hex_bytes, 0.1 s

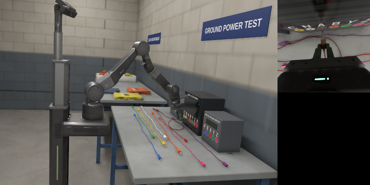R 335 459 1654, 34 94 6, 19 0 -98, 17. Base. Camera 1370, 1 17 99, 100 -7 0

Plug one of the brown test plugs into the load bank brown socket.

8507F7817800800800FFF800800800
